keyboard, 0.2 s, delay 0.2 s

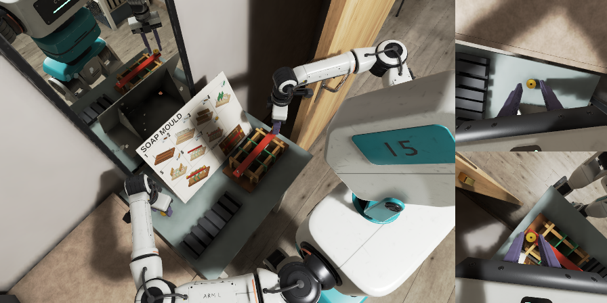R 139 894 566, 0 100 0, -15 0 -99, 38. L -291 970 264, 0 100 0, -94 0 33, 48. Base. Camera 1856, -5 89 46, 100 5 0

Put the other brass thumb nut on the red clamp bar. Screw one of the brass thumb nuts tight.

R> f1 L> f2
